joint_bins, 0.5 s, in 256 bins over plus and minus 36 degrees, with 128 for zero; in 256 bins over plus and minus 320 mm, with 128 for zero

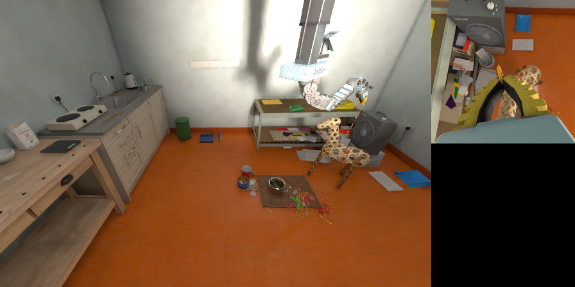R joints 45 24 -25 12 -23 -33 9, 861 -194 937, 43 -17 -89, -31 -95 3, 0. Torso joints 124. Base. Camera -1281 -722 1588, 47 70 -54, 82 -58 -4

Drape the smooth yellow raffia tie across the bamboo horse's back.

160 124 120 116 131 146 61 1 128 128 128 128
